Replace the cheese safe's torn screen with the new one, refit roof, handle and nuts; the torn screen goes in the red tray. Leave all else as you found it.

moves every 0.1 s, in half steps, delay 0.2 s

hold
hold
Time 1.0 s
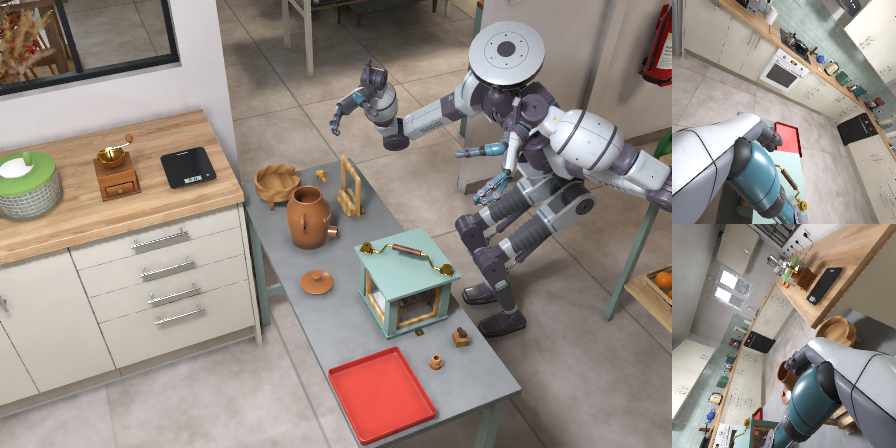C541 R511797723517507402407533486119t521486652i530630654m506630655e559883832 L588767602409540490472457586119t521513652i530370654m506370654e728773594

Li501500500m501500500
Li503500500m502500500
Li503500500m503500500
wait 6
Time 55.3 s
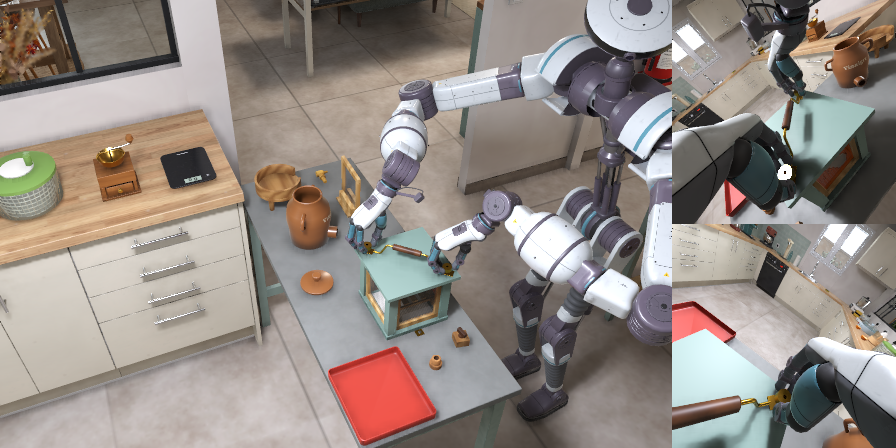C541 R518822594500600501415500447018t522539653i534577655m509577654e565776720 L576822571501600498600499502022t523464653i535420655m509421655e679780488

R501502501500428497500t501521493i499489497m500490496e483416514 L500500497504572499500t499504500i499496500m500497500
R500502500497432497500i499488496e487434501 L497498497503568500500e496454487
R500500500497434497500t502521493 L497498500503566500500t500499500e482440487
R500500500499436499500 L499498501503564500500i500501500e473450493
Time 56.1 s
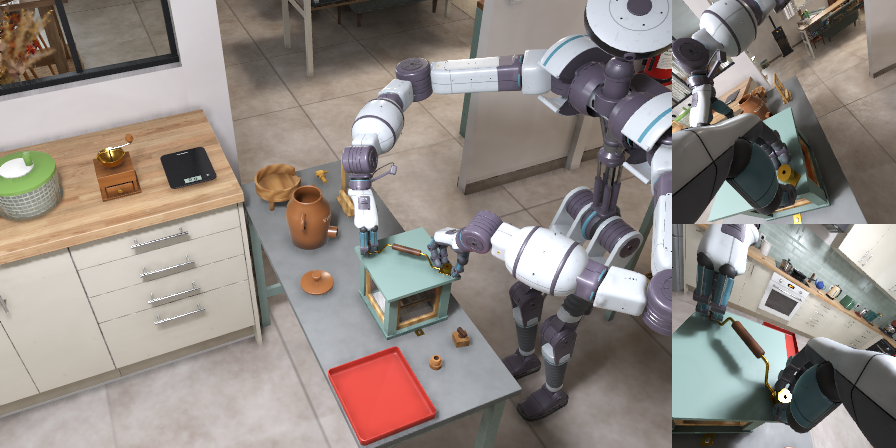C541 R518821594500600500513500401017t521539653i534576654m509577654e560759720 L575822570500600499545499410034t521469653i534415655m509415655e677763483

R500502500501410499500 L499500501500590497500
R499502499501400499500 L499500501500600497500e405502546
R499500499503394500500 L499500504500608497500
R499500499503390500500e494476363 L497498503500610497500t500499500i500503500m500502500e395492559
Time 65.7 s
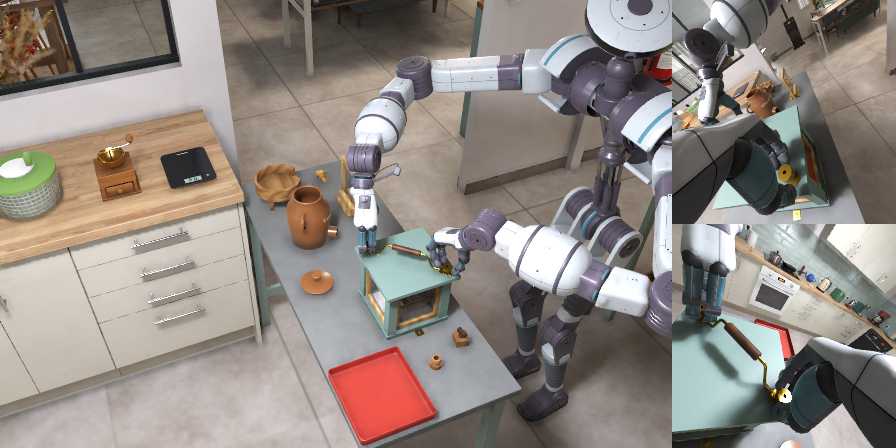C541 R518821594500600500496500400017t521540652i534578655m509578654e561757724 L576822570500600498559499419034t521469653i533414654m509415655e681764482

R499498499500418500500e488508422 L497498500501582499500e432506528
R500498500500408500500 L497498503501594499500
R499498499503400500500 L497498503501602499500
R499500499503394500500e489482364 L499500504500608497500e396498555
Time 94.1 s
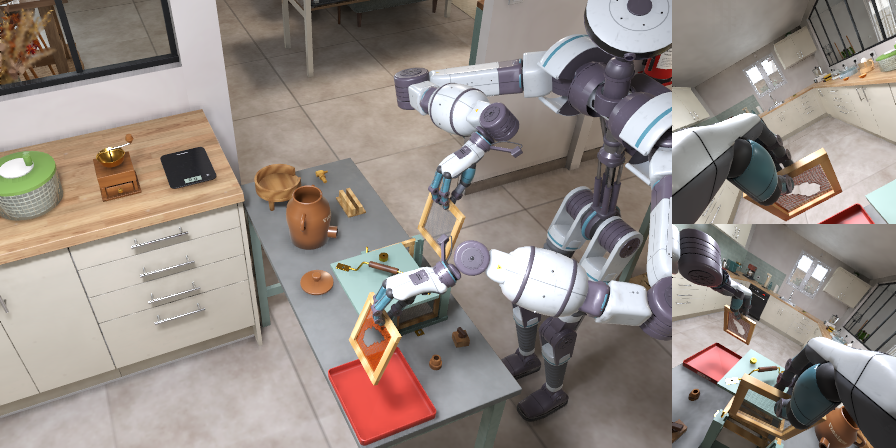C541 R573780593485598486410481462006t521544653i534570655m508571654e559761712 L525802502458590492584542534006t522457653i534430655m509430655e681772484

L499596493497500506500e510550518
L500576497499500504500e507540516
L501548501e504526510
L501522501e501512504
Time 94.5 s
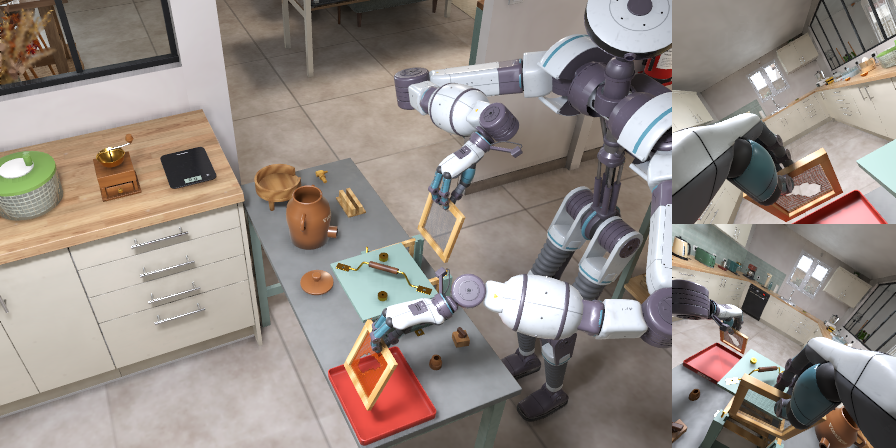C541 R573780592485598486410481462006t521544653i534570655m508571654e559760712 L524822500454588490582547533006t522457653i534430655m509430655e684783487

Le499504501
R500500500
hold
R500502500 L500504500
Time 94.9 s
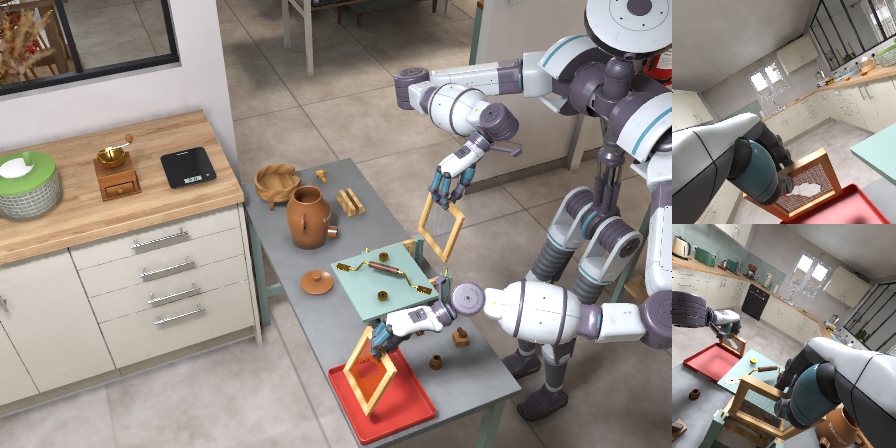C541 R573780592485598486410481462006t521544653i534570655m508571654e559760712 L524825500453588490582547533006t522457653i534430655m509430655e684784488

R500506500499504501500 L497518500499498501500
R501514499497506500500 L496534499497498506500
R504520501497504503500 L496546496499500507500
R506522503t504523492i497487495m500490496 L493548493499500507500
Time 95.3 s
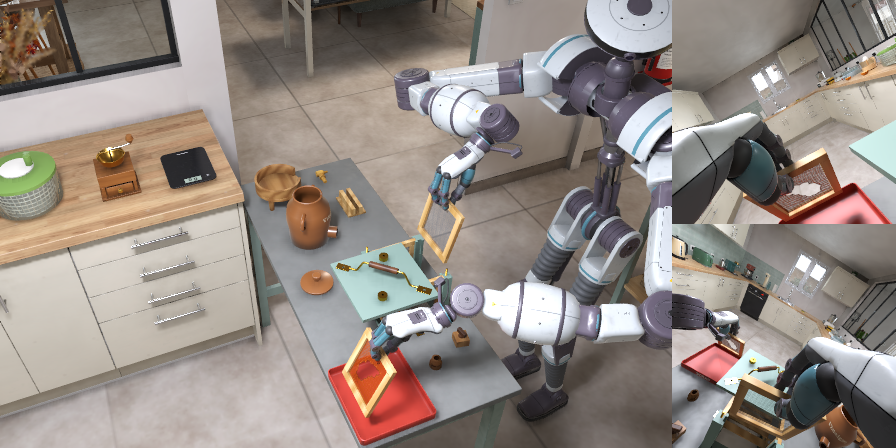C541 R573782592484598486409480464006t521544653i534570655m508571654e559762712 L524829500452587489581549533006t522457653i534430655m509430655e684788489

R506522503499500504500 L493540496
R507522504499500504500 L493532496500500503500
R507520504499500504500e504508507 L492522497500500503500e494510508
R506520503497500503500e503506506 L496524499499500501500t503483494i498509497m499508496
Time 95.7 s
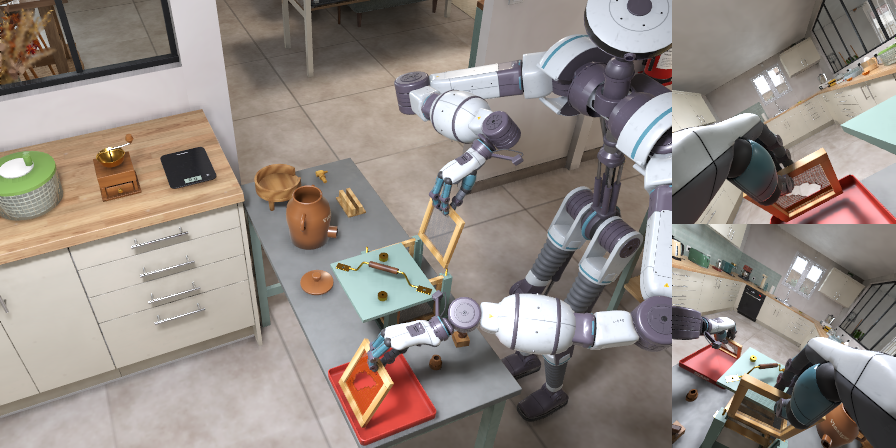C541 R574786593482597485409477465006t522544653i534570655m509571654e560764713 L522837499449585489579552533006t522457653i534430655m509430655e684793492

Re503506503 L503520503496500507500t501494498i499503499m500503499
L517520506494500514500t500501500i500499500m500499500
R501498499 L525516509493500521500
L531524511490500524500i500499500m500499500
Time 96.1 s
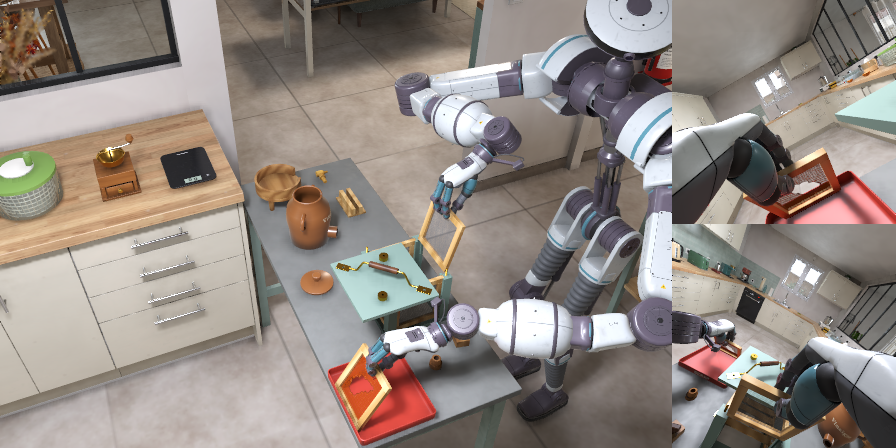C541 R574789593480597484409475466006t522544653i534570655m509571654e561766714 L522842500444582487576557532008t522458653i534429655m509429655e686799495

L531532511493500516500t500500499i500499500m500499500
L530536510t500502500i500497500m500497500
L524538510t500507500i500492499m500491499e524526519
L523548511t500510500i500490499m500489499e518522516
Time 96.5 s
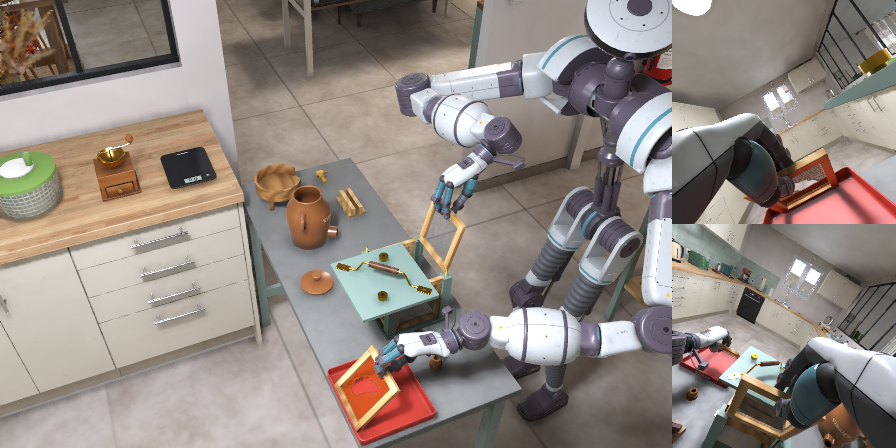C541 R575789593480597483409475465006t522544653i534570655m509571654e561766714 L529848502436575484569566529012t522460653i534427655m509427655e695811502

L516546507504498490500t500511500i500489500m500489500e504496496
L511544503509498480500t500512500i500489500m500490500
L506540500510500476500t500513500i500489500m500490500
L504544501510500476500t500511500
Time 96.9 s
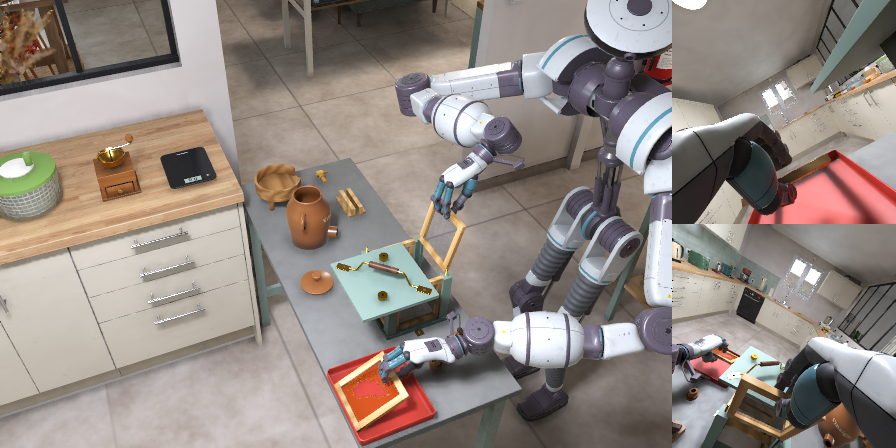C541 R575789593480597484409475465006t522544653i534570655m509571654e561766714 L532858503441579485573560531038t521472653i534414654m509414655e696811502

L499536499509500480500t500508500
L499528499507500482500
L503518500507500482500t500501500
L507508504507500482500t500499500
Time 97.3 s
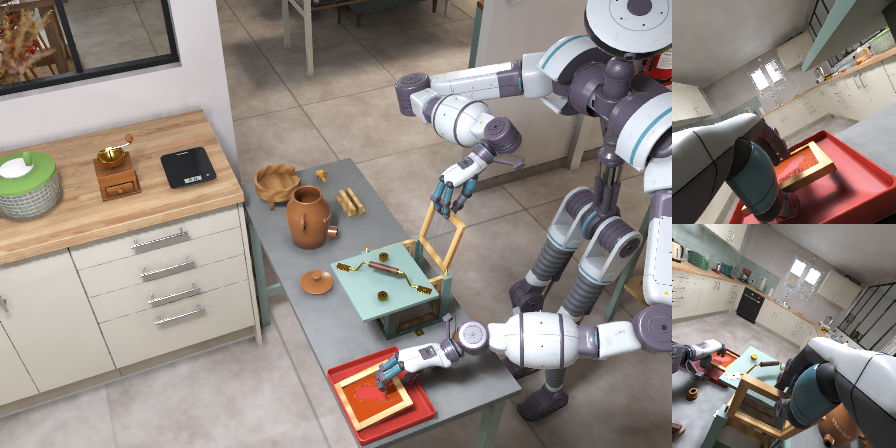C541 R575790593480597484409475465006t522544653i534570655m509571654e561766714 L533866504453587490581548534056t521484653i534407654m509407654e692807499

L514500506507500482500t500497500
L518494507507500484500t500495500e492458475
Rt505523492 L516486507507500484500t500494500e492458477
L511478506506502486500e493464482
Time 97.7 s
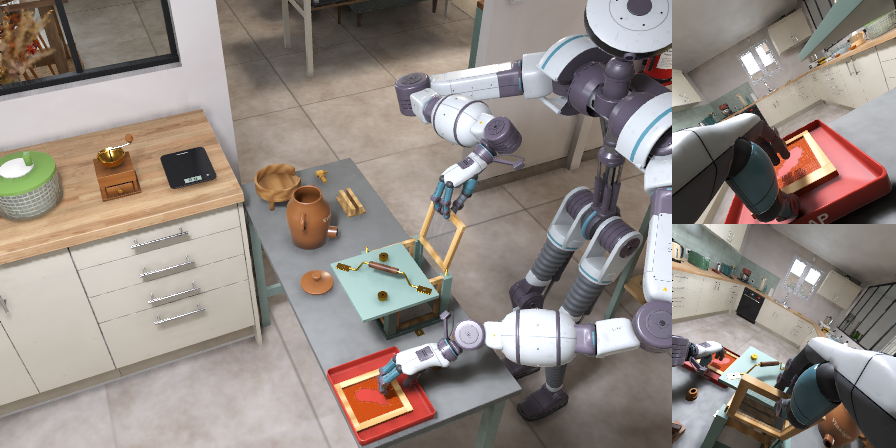C541 R575790593480597484409475465006t522544653i534570655m509571654e561766714 L537868505466594495587534537055t521482653i534407654m509407654e688798494

L508464503e499468482
L507458504
L503470503501500499500
L500486500
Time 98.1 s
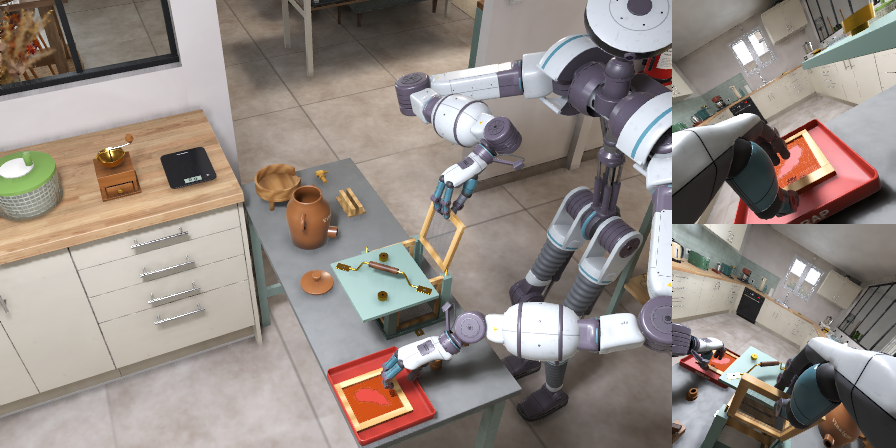C541 R575790593480597484409476465006t522544653i534570655m509571654e561766714 L539862506471596497589527537050t522478653i534407654m509407654e688792491

hold
hold
hold
hold
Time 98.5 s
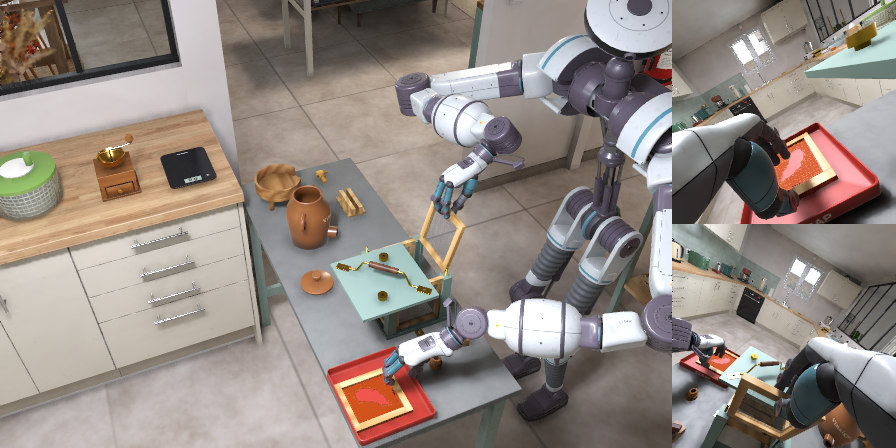C541 R575790593480597484409475465006t522544653i534570655m509571654e561767714 L539860506472596498589527537050t522478653i534407654m509407654e688790490

R500498500500500503500 L500480500501498499500t500497500i500503500m500503500
R500498500501500504500 L500458500503496497500t500494500i500506500m500505500
L497436500504494499500t500491500i500509500m500505500
R501500501501502501500 L499430501506494497500t500496500i500504500m500505500
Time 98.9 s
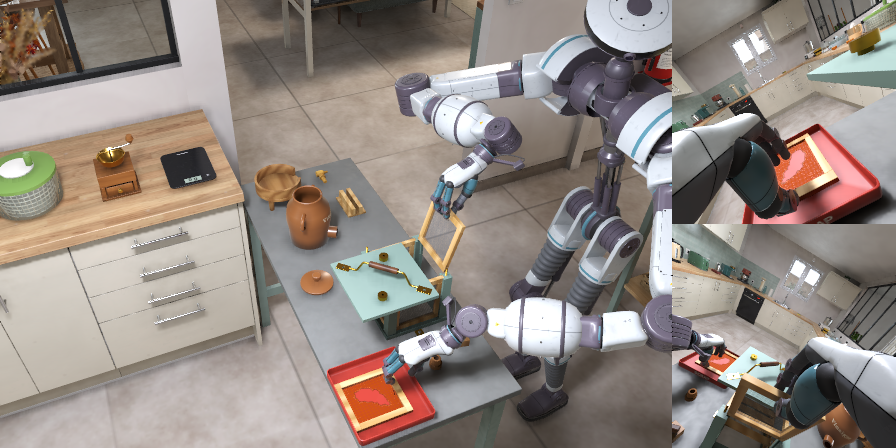C541 R575789593479596484410474465006t522544653i534570655m509571654e561767714 L539857506473596498589526538047t522476653i534409654m509408654e688790489

R500502503 L499426501507492496500t500497500i500504500m500505500e494464486
R499504501501500501500 L501430504511488494500t500497500
R500508500 L504446513517484492500t500495499i499502500m499502499
R501508501 L508466520520478489500t499500500m500501500
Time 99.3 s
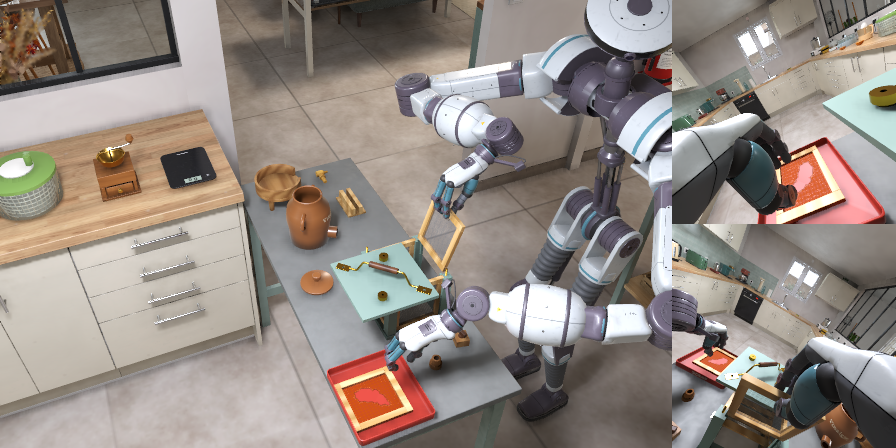C541 R574789593477596485410473466006t522544653i534570655m509571654e561766713 L539839506475597503586521546033t522470653i534416654m509416654e687782486

R503504500 L508476523521474487500t499500500
R503500500 L510480524524474487500t500492498i500504499m500504499
R504500499 L511484523524474487500t500499500i501500500m500501500
R504500499 L511482523523474489500t501496500i500501500m500502500
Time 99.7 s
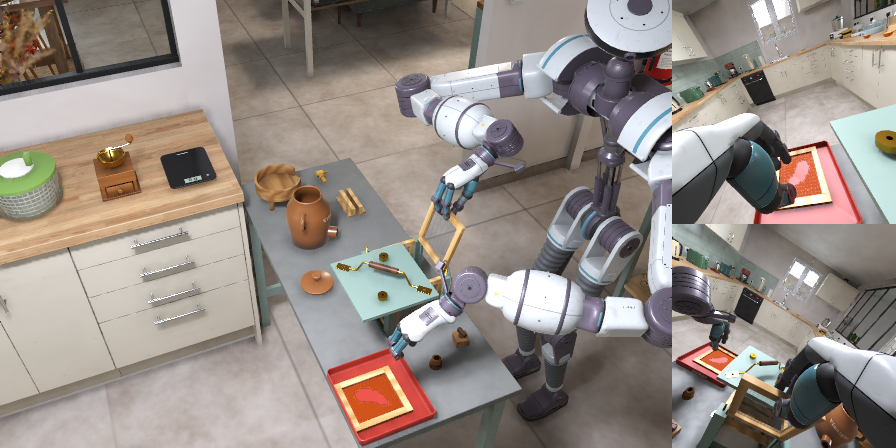C541 R575791593477596485410474466006t522544653i534570655m509571654e561767713 L541834512482597515577505563028t521466653i533418654m509417654e684781487

R501500499499500499500 L510484524521476487500t500504501i500498501m500498501e479494504
R496500499497500497500 L510484524523476486500
R493500499499500496500 L510482524524474487500
R493502499499498496500 L510486524524474487500
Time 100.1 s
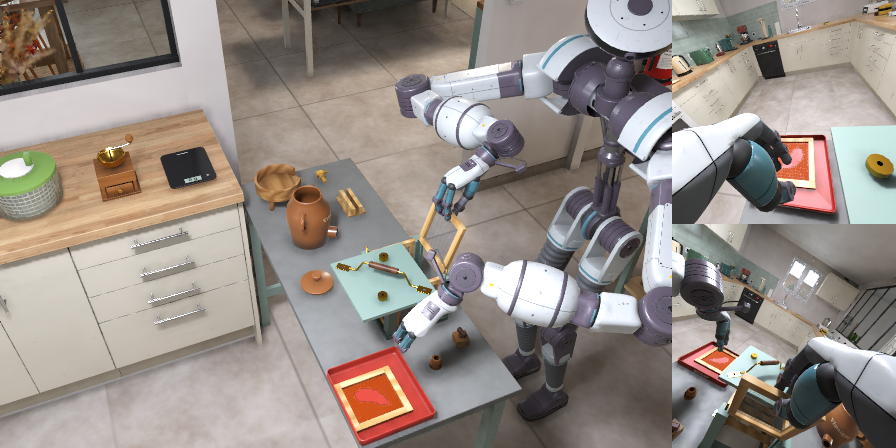C541 R575791593478596484410474466006t522544653i534570655m509571654e561767713 L544830517486595529563486576028t521466653i533417655m509417654e680781488

R494502497499498496500 L511486523523476486500
R494500500499500496500 L511484523523476486500
R494500500499500496500 L511484523523474489500
R494502500499500496500 L511486523523474489500
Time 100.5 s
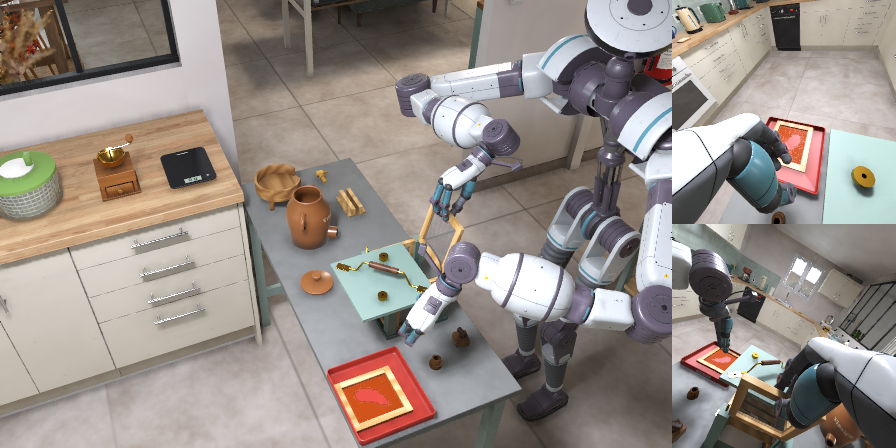C541 R574791593481597484409477465006t522544653i534570655m509571654e561768714 L546827522488590541547469582030t521467653i533417655m509417655e677781489

R497502500497502497500 L513486524524476487500
R501500501 L513484524524476487500
R504500501499504499500 L514486523523476486500
R503500500499506499500 L514486523523474486500e492500503
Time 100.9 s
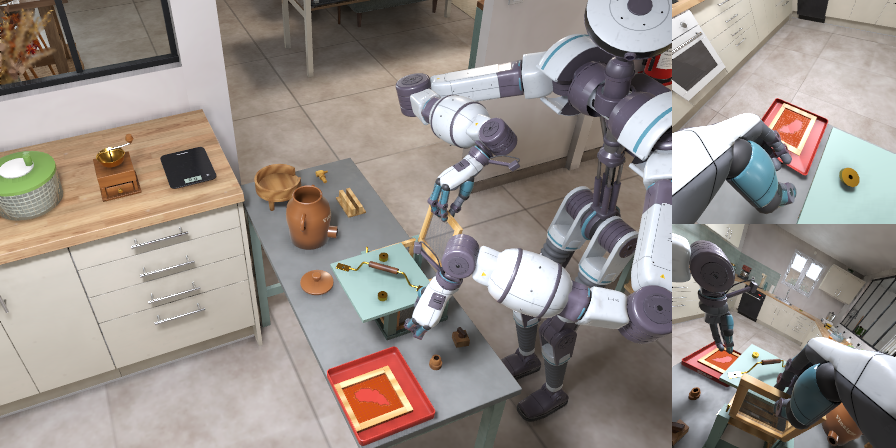C541 R573792593484597482408478466006t522544653i534570655m509571654e562768715 L549823528486583554527451583030t521467653i533417655m509417655e675783490

R497500497500504497500 L511488523524474487500
R493500496500500494500 L510492521523476489500
R489500497500498492500 L508506520523476489500
R490500499500500492500 L506516520524476487500
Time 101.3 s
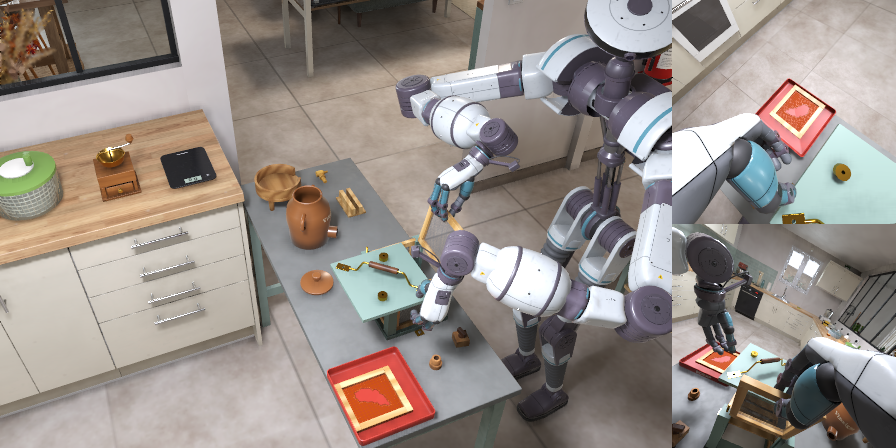C541 R573792593485597483407480469006t522544653i534569655m509571654e562769714 L552820534482574565506435576030t521467653i533417655m509417655e673784491

R493500499 L501530516524476487500
L500542511523476489500
L500540508518480490500
L500530506513486493500
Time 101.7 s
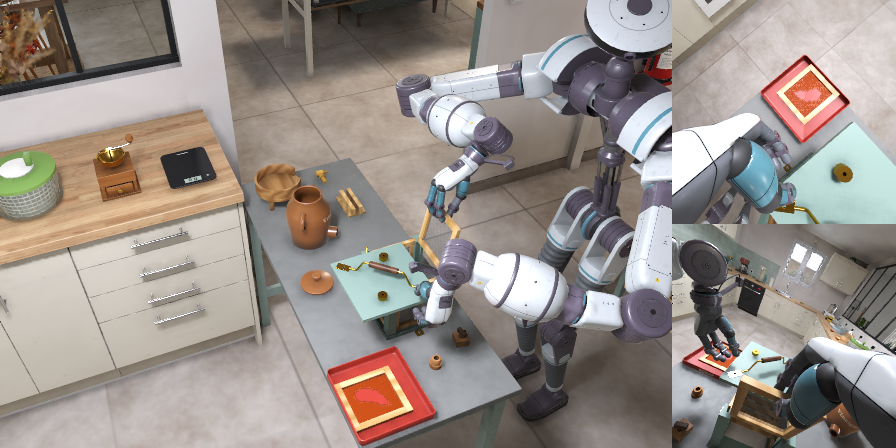C541 R572792592489598483406484468006t522544653i534569655m509571654e562769715 L552824538475564573486423563030t521467653i533417655m509417655e673788494

L500514503506492497500
R501500501
hold
hold
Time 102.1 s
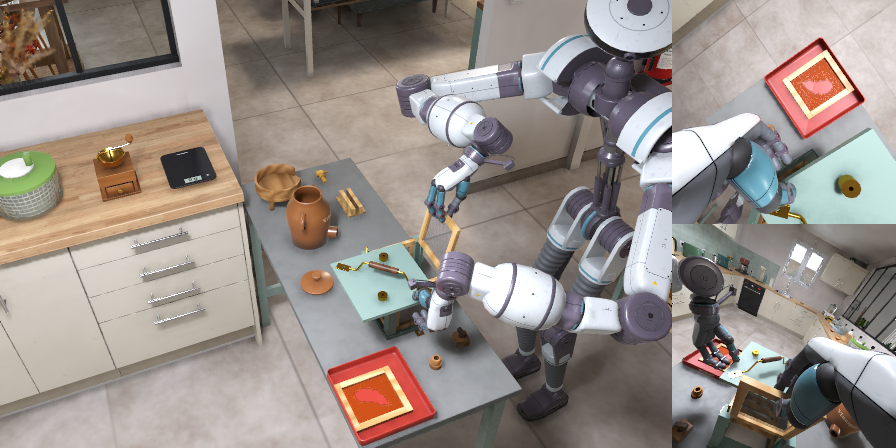C541 R572792592489598483406484468006t522544653i534569655m509571654e562769715 L552829539470559575477419554030t521467653i533417655m509417655e674793496

hold
R489514497501500493500e500496506
R477526494503500486500
R472536491504500482500
R473548490506500480500 L499502499
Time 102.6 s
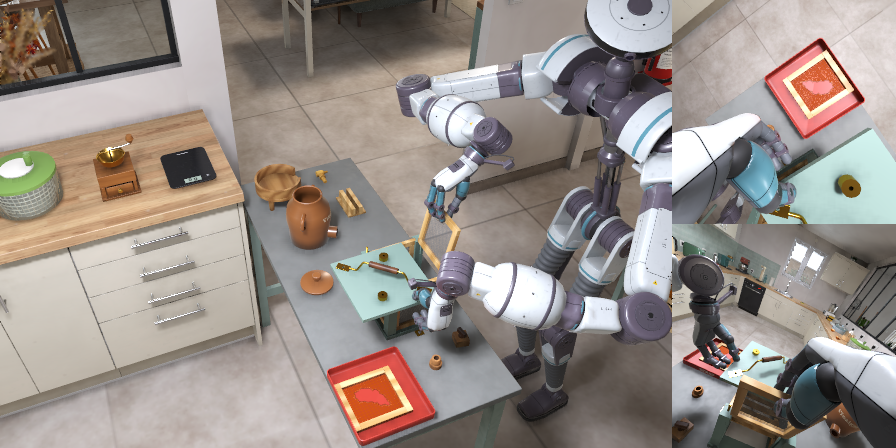C541 R571793592490598483406485468006t522544653i534569655m509571654e562768716 L552829539470559575477419555030t521467653i533417655m509417655e674793496

R479556493504500484500
R487560496
R496564499500500497500t502517494i497490496m499491496e511526509
R501570501e513528510
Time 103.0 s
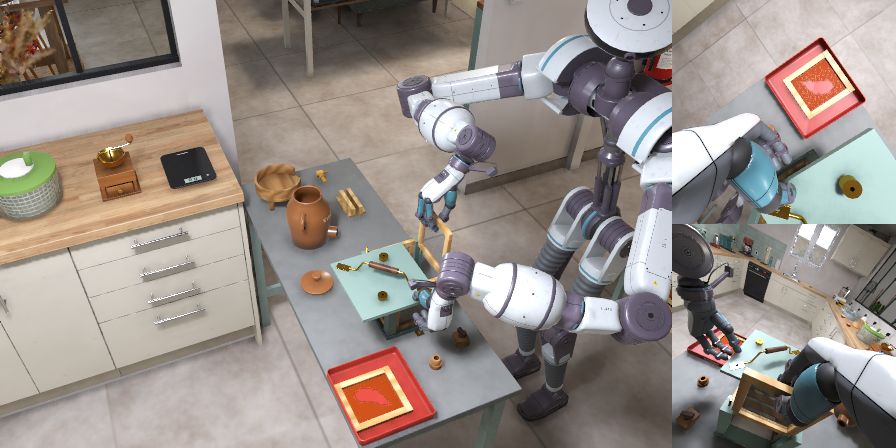C541 R566803590504599487405499468000t524549652i534566654m509568653e564773718 L552829539471559575477419555030t521467653i533417655m509417655e674793496

R503576503i498490496e517534511
R500576500e518534510
R500570500
R501562501
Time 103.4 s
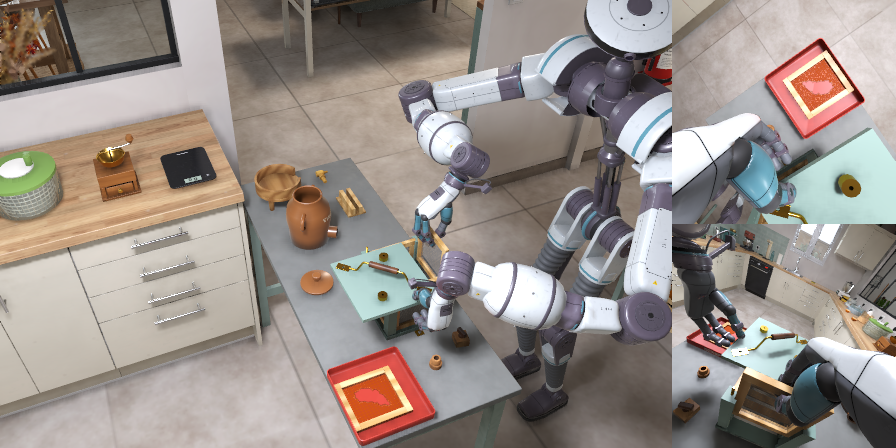C541 R566817591504599487405500468000t523549652i533566654m509568653e566778719 L552829539471559575477419555030t521467653i533417655m509417655e674793496

R500546500
R500528500
R500518500
R500518500t501517493m499492496
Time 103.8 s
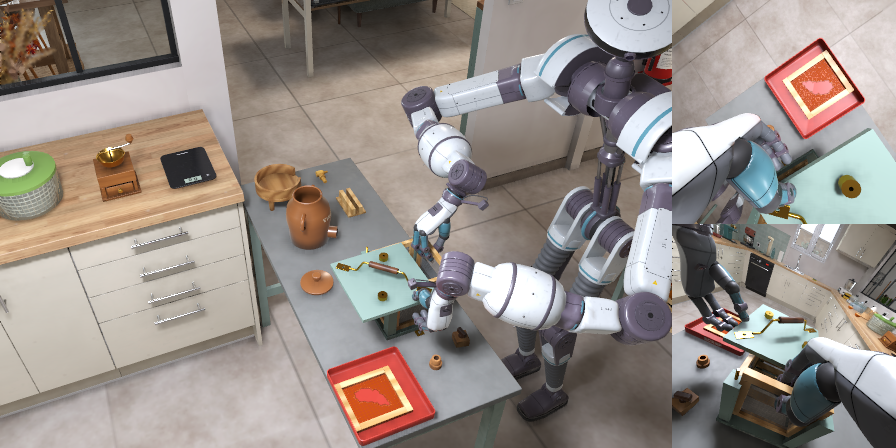C541 R565830591504599487405500468000t524549652i533566654m509567653e569784721 L552829539471559575477419555030t521467653i533417655m509417655e674793496

hold
hold
hold
hold
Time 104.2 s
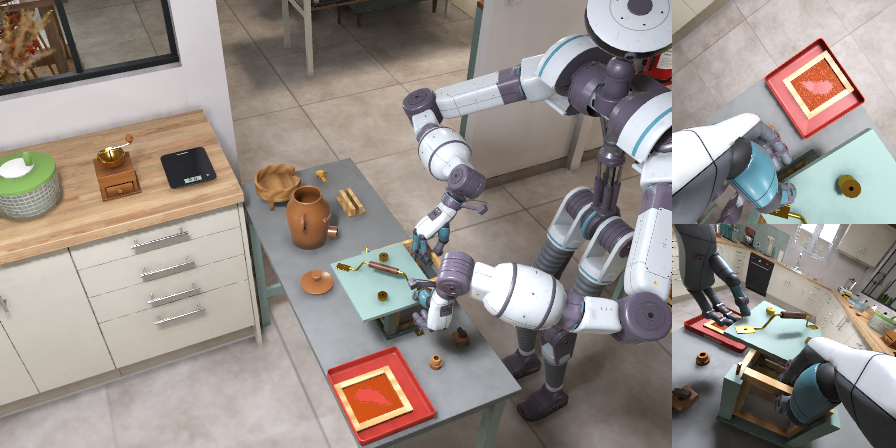C541 R565833591504599487405500468000t523549652i533566654m509567653e570786721 L552829539471559575477419555030t521467653i533417655m509417655e674793496

Rt500513495i498493497m499494497
Rt500504499i499498499m500498499
Rt500499500i500501500m500501500
hold
Ri500501500m500501500
R500496500t500500499i500501500m500501500
R500478500501502499500t500498500i500503500m500503500e490486496
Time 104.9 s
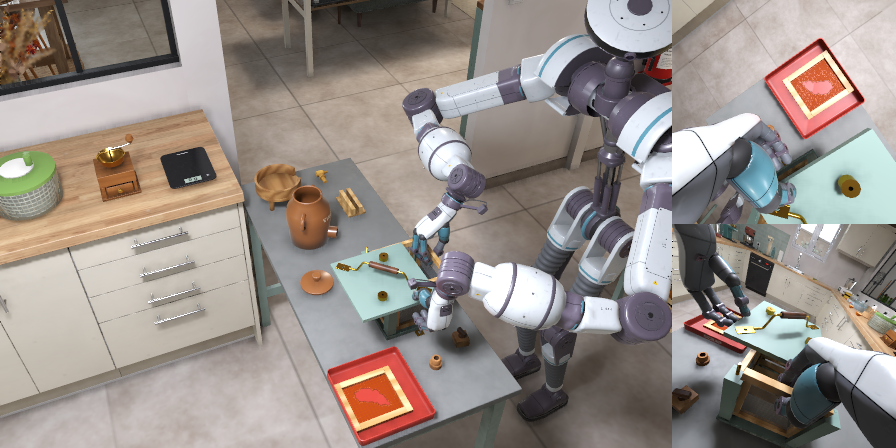C541 R565833591504599487405500468001t523547652i533567654m509569653e570786721 L552829539471559575477419555030t521467653i533417655m509417655e674793496

R500458500500504497500t500492500i500509500m500508500e487478493
R497440500499508493500t499488501i500511501m500509501e487476493
R492432500497512492500t499488501i500511501e486474491
R477442500497518486500t499495501i500504501
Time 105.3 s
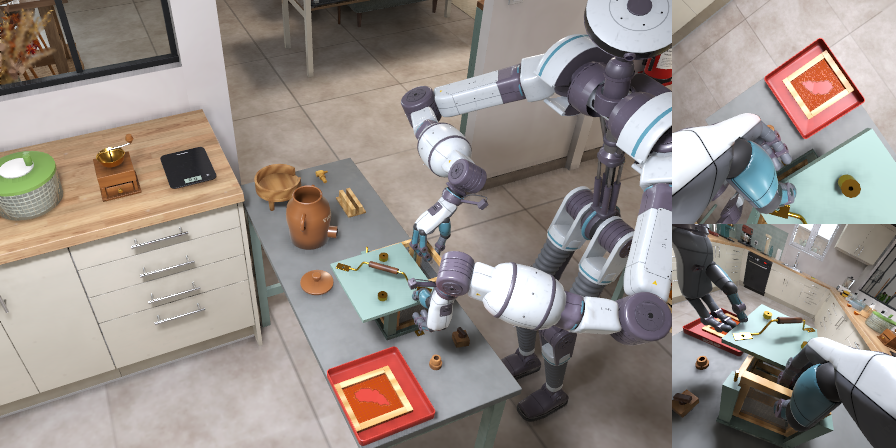C541 R565825591506599486404502471016t523539652i533576654m509576654e568782720 L552829539470559575477419555030t521467653i533417655m509417655e674793496

R462460501496524482500t499501500
R449474500494528480500t500503500m500501500
R445484501494528477500
R445488501494528477500
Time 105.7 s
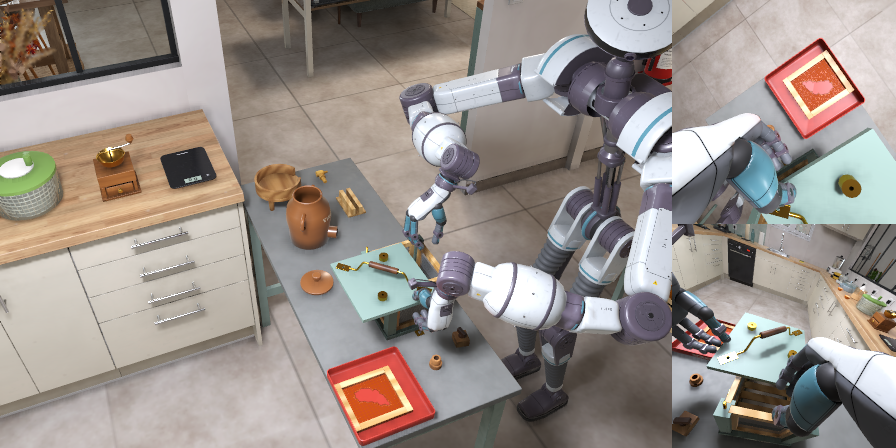C541 R560815591514597481402511485024t521535653i533580655m509579654e566779719 L552829539471559575477419555030t521467653i533417655m509417655e674793496

R445488501493528479500e497496494
R445488501494530480500
R445490501494530480500
R445494501493528479500
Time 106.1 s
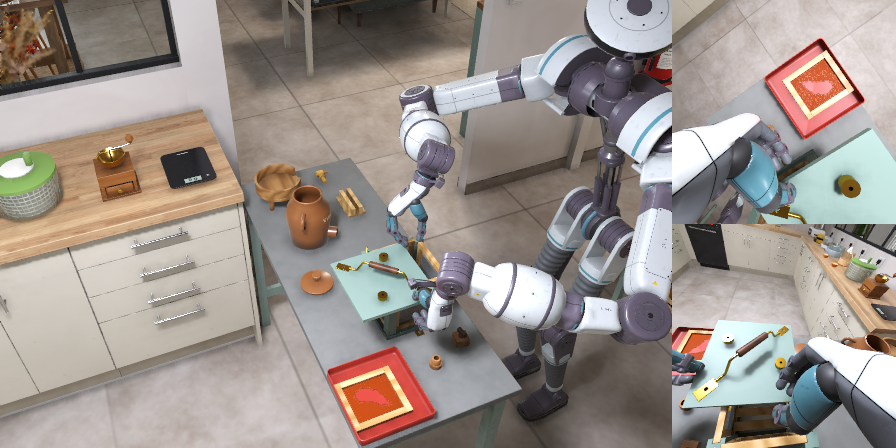C541 R548812590526593472404528505023t522536653i533580655m509580654e566779718 L552829539471559575477419555030t521467653i533417655m509417655e674793496

R443496503493528479500t500498500i500502499m500502500
R439498504494528480500t500497500i500503499m500504500
R438502505494530480500i500503500
R438508505494530480500e497500489
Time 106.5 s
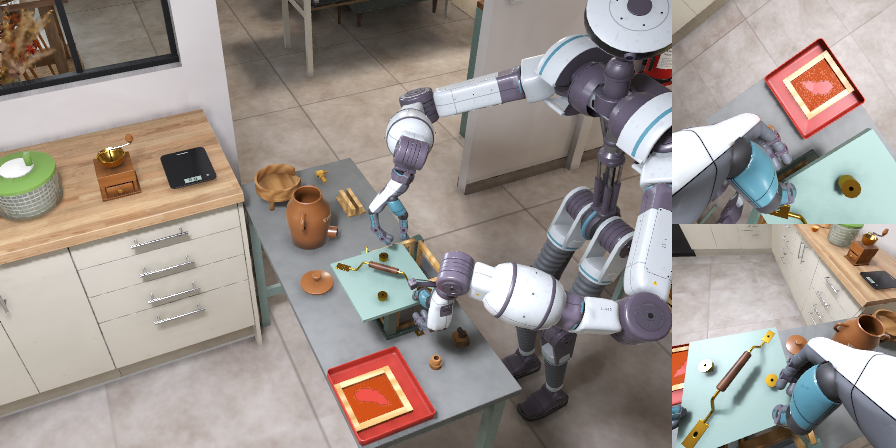C541 R536811590534586461414544523025t521535653i533581654m509581654e566780715 L552829539471559575477419555030t521467653i533417655m509417655e674793496

R436512504494528480500e497500486
R435512505494528480500e500504483
R433516507493530479500e499504482
R433520507493530479500
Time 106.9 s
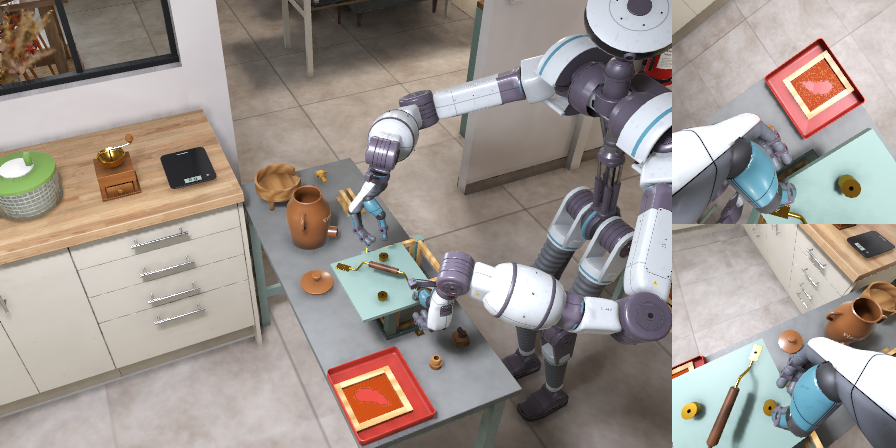C541 R522812591538578450429559538030t521533653i533583655m509584654e565781712 L552829539470559575477419555030t521467653i533417655m509417655e674793496

R436522507494530480500
R446526503494528480500
R460534500494528480500
R480544494494530480500
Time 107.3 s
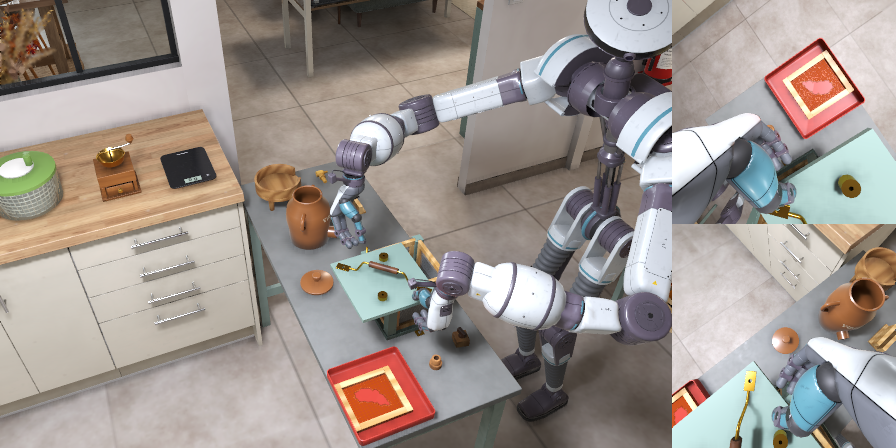C541 R508816592537569438450571549030t521533653i533583655m509584654e565782707 L552829539471559575477419555030t521467653i533417655m509417655e674793496

R493546493493528482500
R499540493494522486500
R503530494497516489500
R503516497
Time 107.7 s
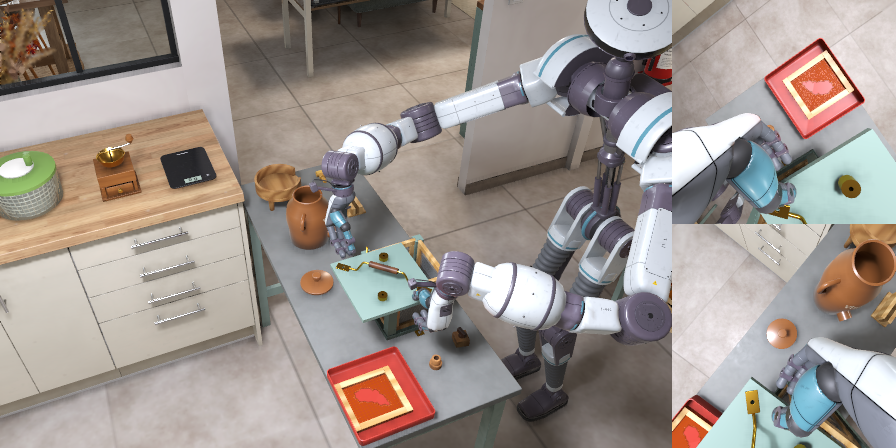C541 R504825590533560427472580553030t521533653i533583655m509584654e567787703 L552829539471559575477419555030t521467653i533417655m509417655e674793496

R501506499500502500500
hold
hold
R503504500493502496500 L499502501508500503500
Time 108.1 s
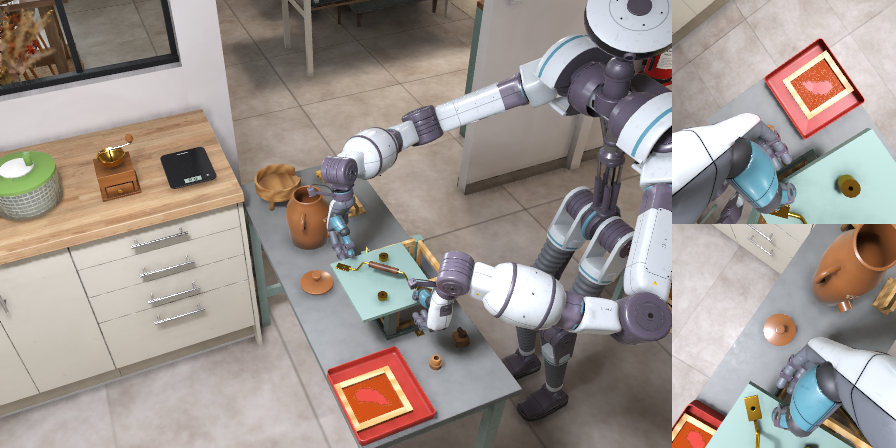C541 R504828590532558425478581554030t521533653i533583655m509584654e568789702 L552829539470559575477419555030t521467653i533417655m509417655e674793496

R501506499484502493500 L499504501516500507500
R503510497476500490500 L499508501524500510500
R503506494472500489500 L499508504530500513500
R504510496468500487500 L499508504531500514500
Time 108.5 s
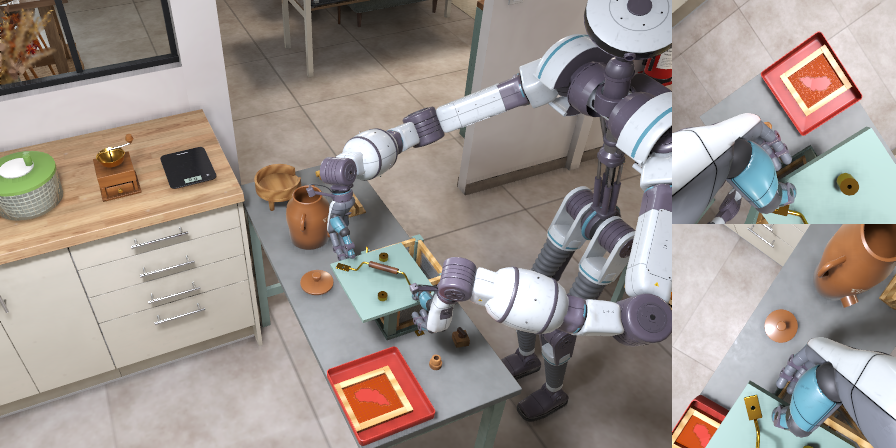C541 R505829589534549419482587545030t521533653i533583655m509584654e570793704 L552829540468549581481413545030t521467653i533417655m509417655e677796496

R503508494468500487500 L499508504531500514500
R501508496468500487500e520530509 L499508504531500514500e524526510
R501508496470500487500t500502500i500498500m500499500 L497510506530500513500t500498500i500502500m500502500
R501510496472502489500t500505500i500495500m500495500 L497508503528500511500t500495500i500506500m500505500
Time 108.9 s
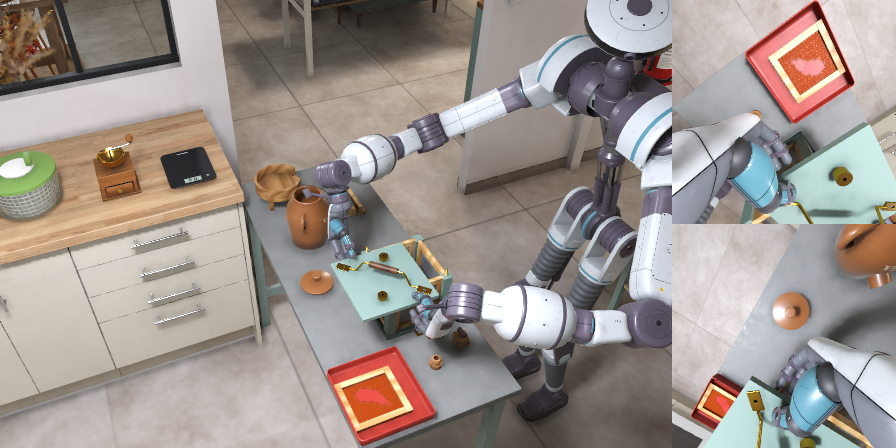C541 R506829587537525411491597523030t521533653i533583655m509584654e574800706 L551830542465526590490403524030t521467653i533417655m509417655e683802498

R501508496476502490500i500495500 L499508504524500510500m500505500
R503506497483500491500t500504500i500495500m500495500 L500506503518498507500t500496500i500506500m500505500
R501500496487500496500t500503500i500495500m500495500 L500502503513498504500t500497500i500506500m500505500
R501502499490500496500t500503500i500495500m500495500 L499502501510500504500t500497500i500506500m500505500
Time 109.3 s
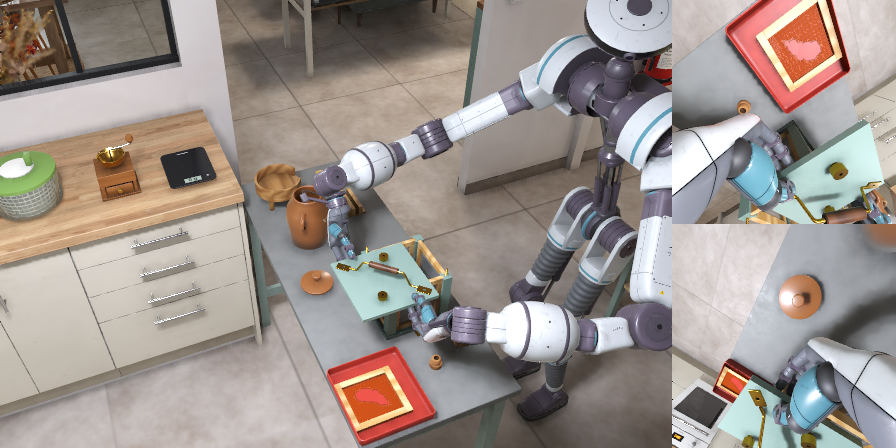C541 R506830586538506408499600506020t522538653i533578655m509579654e578806705 L551831543463507593497400506020t521463653i533423655m509422655e685808502

R501504499492500497500t500503500i500494500m500495500 L499502501507500504500t500497500i500506500m500505500
Rt500504500i500494500m500495500 L499502501504500501500t500496500i500501499m500505500
R500496500t500504500i500496500m500495500 L499496501t500496500i500500499m500506500
R500484500t500499500i500500499m500498500 L500486500t500496500m500501499
